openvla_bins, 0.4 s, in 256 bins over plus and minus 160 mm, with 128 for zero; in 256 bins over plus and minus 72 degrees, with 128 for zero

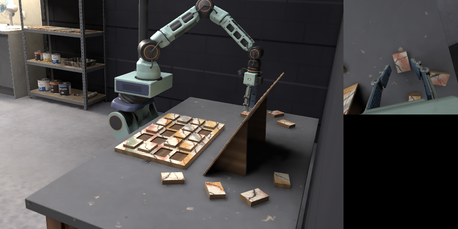R 412 -46 1798, -5 95 32, 59 -23 77, 67. Base. Camera 599, 4 -94 -33

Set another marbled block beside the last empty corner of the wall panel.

129 129 129 128 128 128 124 128 128 128
